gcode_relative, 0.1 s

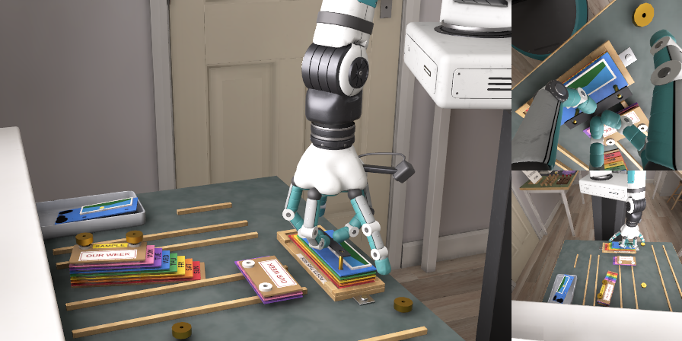R 319 296 818, 0 0 -100, 92 39 0, 13, tips 0 -15 133, 98 -32 140, 8 11 132, -8 11 132, -101 -32 139. Base. Camera 386 1228 1264, 4 -94 -34, -100 -4 0

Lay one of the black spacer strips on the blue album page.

G91 G1 X-0.2 Y0.0 Z-1.1 A0.0 B0.0 C0.0 S8.6
